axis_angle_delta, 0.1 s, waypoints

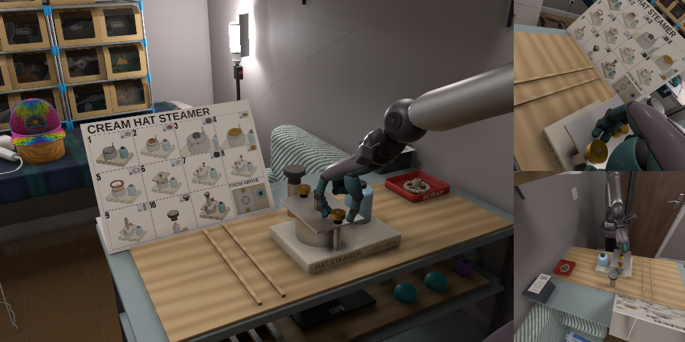R 474 127 126, -1 1 -100, 93 37 -1, 36, tips 13 22 124, 24 72 125, 6 73 125, -10 42 60, -22 40 54. Base. Camera -161 690 586, 79 -47 -40, -52 -86 -2

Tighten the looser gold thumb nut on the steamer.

position: 0.0 0.0 0.8; gripper: 3.5; thumb: 0.2 0.0 0.1; index: 0.0 -0.1 0.0; middle: 0.0 -0.1 0.1; ring: 0.0 -0.1 0.3; little: 0.0 -0.1 0.3
base: 0.1 0.0 0.0
